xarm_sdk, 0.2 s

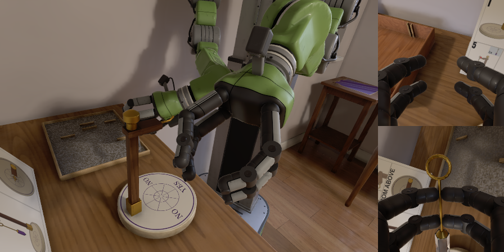R 523 -120 125, 53 -69 -49, -71 -5 -70, 1, tips 18 -9 130, 18 8 130, -18 8 130, -18 -8 130. L 701 199 262, 84 0 -54, 0 -100 0, 36, tips 18 26 146, 18 -26 147, -18 -26 147, -18 26 147. Camera 882 277 430, -74 -45 -49, -56 82 10
right.set_servo_cartesian([522.6, -119.9, 124.8, -125.0, -31.5, -122.7])
right.set_gripper_position(3)
right.move_thumb(18.3, -8.8, 130.0)
right.move_index(18.4, 7.7, 129.9)
right.move_middle(-18.4, 8.1, 130.0)
right.move_ring(-18.4, -8.1, 130.1)
left.set_servo_cartesian([700.9, 198.6, 262.2, 179.9, -57.4, 0.0])
left.set_gripper_position(246)
left.move_thumb(18.4, 26.4, 146.5)
left.move_index(18.4, -26.1, 146.6)
left.move_middle(-18.4, -26.0, 146.6)
left.move_ring(-18.4, 26.2, 146.8)

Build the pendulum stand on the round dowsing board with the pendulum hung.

right.set_servo_cartesian([518.1, -91.9, 134.2, -122.1, -41.7, -113.6])
right.set_gripper_position(0)
right.move_thumb(18.3, -7.7, 128.9)
right.move_index(18.4, 4.4, 128.1)
right.move_middle(-18.4, 4.5, 128.1)
right.move_ring(-18.4, -4.6, 128.2)
left.set_servo_cartesian([701.0, 198.7, 262.1, 180.0, -57.4, -0.1])
left.set_gripper_position(244)
left.move_thumb(18.4, 27.0, 146.6)
left.move_index(18.4, -26.0, 146.6)
left.move_middle(-18.4, -25.8, 146.6)
left.move_ring(-18.4, 26.3, 146.8)
